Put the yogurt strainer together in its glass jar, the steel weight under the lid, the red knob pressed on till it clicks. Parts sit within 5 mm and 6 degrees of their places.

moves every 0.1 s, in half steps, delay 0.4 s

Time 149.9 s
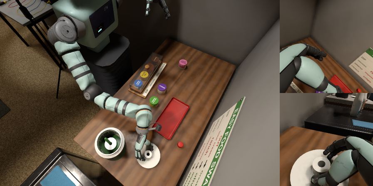C558 R504687278543579457429500429048t512509604i518570605m504570605e435654348 L517582391515551415412468465081t513510603i518411604m503411605e528551481

hold
R499496504
hold
R499496504
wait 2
Rt500504500i499496500m500498500
Rt500506500i499494500m500495500
hold
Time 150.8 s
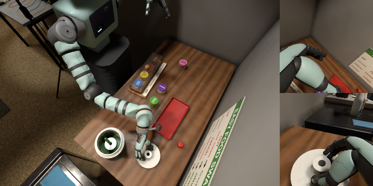C558 R504687278543579457429500429048t512509604i518570605m504570605e436654348 L517582391515551415412468465081t513510603i518411604m503411605e528551481

Rt500504500i500495500m500495500
Rt500504500i500495500m500495500
Rm500496500
Rt500504500i500496500m500496500
Rt500499500i500501500m500496500
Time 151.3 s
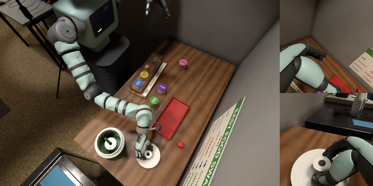C558 R504687278543579457429500429039t512514604i517565605m504566605e436654348 L517582391515551415412468465081t513510603i518411604m503411605e528551481

Rm500496500
Rt500501500i501500500m500501500
Rt501509499i500495500m500499500
Rt501517497i500490499m500497499
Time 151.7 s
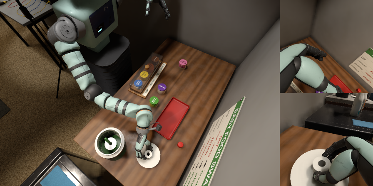C558 R504687278543579457429500429032t512516605i517562605m504560605e436654348 L517582391515551415412468465081t513510603i518411604m503411605e528551481

Rt502520495i499487497m500493498
hold
Rt502518495i499486496m500492497
Rm500492498
Ri500487497
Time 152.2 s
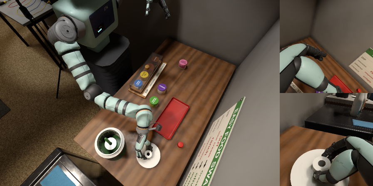C558 R504687278543579457429500429030t513518604i518561606m504560605e436654348 L517582391515551415412468465081t513510603i518411604m503411605e528551481

R498492502
R497478504500498500500
R495460503500492500500
R490438502500484500500e471496479
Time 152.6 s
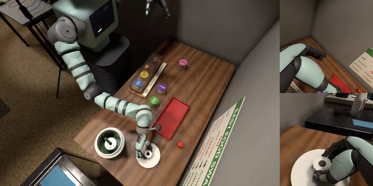C558 R504687278543579457429500429028t513518604i518560605m504559605e436654348 L517582391515551415412468465081t513510603i518411604m503411605e528551481

R483420504500478500500e459494474
R477410505500472502500e455492473
R473404506500470502500e453488473
R465404507502470500500
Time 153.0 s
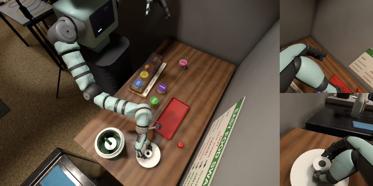C558 R504683278544580458431500427028t513518604i518560605m503559605e434654347 L517582391515551415412468465081t513510603i518411604m503411605e528551481

R460404508502470500500
R454408511500470502500
R446414512500470502500e445478476
R437420513500470502500e439474477
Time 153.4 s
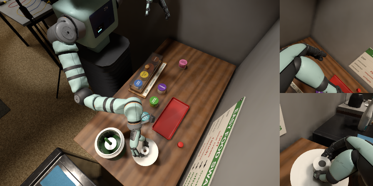C558 R499665279550580468447499415028t513518604i518560605m503559605e424653341 L517582391515551415412468465081t513510603i518411604m503411605e528551481

R429426514502472500500t501519495e436478482
R421436517502474500500
R418448518500474502500
R420466519500476502500
